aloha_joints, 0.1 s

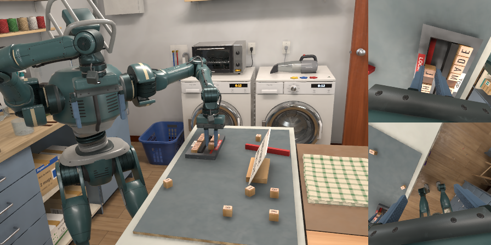R joints 126 13 -103 71 -56 98 -124, 478 -44 1175, 0 0 -100, 0 -100 0, 110. L joints 77 112 -90 133 86 -78 -20, 234 432 903, -1 -1 -100, -67 -74 1, 25. Torso joints 379. Base. Camera 1383 -195 1456, -86 38 -33, 42 90 -7
[1.346, 1.951, -1.572, 2.323, 1.499, -1.365, -0.355, 0.23, 2.201, 0.229, -1.800, 1.240, -0.970, 1.707, -2.161, 1.00, 0.379, 0.000, 0.000, 0.000]

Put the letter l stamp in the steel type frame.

[1.344, 1.951, -1.574, 2.320, 1.498, -1.362, -0.358, 0.36, 2.201, 0.229, -1.800, 1.239, -0.970, 1.707, -2.161, 1.00, 0.379, 0.000, 0.000, 0.000]
